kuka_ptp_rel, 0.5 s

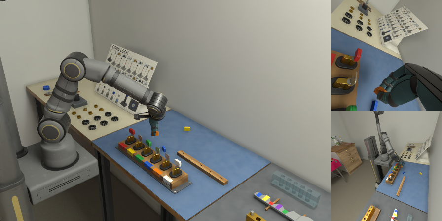R joints 40 17 -4 104 42 68 -113, 404 -180 103, 0 1 -100, 64 77 1, 5, tips 12 29 104, 18 46 105, 3 48 105. Torso joints 512. Base. Camera -335 -1098 823, 58 67 -47, 75 -66 1

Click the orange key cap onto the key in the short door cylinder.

PTP_REL {A1 6.14, A2 -3.24, A3 -8.92, A4 1.05, A5 4.53, A6 -12.02, A7 18.82}
GRIP(0.0)
